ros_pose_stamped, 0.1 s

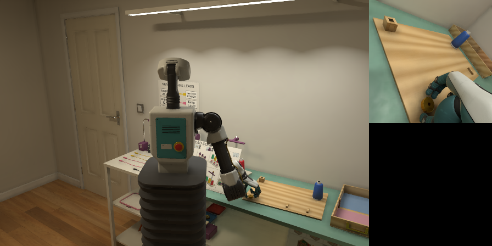R 261 -424 26, 0 0 -100, 17 -99 0, 37, tips 15 22 124, 24 73 125, 7 74 125, -10 40 66, -21 39 59. Base. Camera -1361 -193 912, 96 10 -26, 10 -100 -2
pose: {position: {x: 0.2613, y: -0.4242, z: 0.0261}, orientation: {x: 0.996, y: 0.084, z: 0.000, w: 0.001}}
gripper: {position: 0.0367}
thumb: {thumb_x: 0.0150, thumb_y: 0.0219, thumb_z: 0.1239}
index: {index_x: 0.0236, index_y: 0.0734, index_z: 0.1251}
middle: {middle_x: 0.0065, middle_y: 0.0738, middle_z: 0.1248}
ring: {ring_x: -0.0097, ring_y: 0.0401, ring_z: 0.0658}
little: {little_x: -0.0212, little_y: 0.0386, little_z: 0.0593}
base: {forward: 0.0000, left: 0.0000, turn_left: 0.000}

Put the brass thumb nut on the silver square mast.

pose: {position: {x: 0.2613, y: -0.4241, z: 0.0262}, orientation: {x: 0.996, y: 0.084, z: 0.000, w: 0.001}}
gripper: {position: 0.0335}
thumb: {thumb_x: 0.0153, thumb_y: 0.0206, thumb_z: 0.1242}
index: {index_x: 0.0234, index_y: 0.0690, index_z: 0.1254}
middle: {middle_x: 0.0065, middle_y: 0.0698, middle_z: 0.1249}
ring: {ring_x: -0.0098, ring_y: 0.0403, ring_z: 0.0662}
little: {little_x: -0.0210, little_y: 0.0384, little_z: 0.0595}
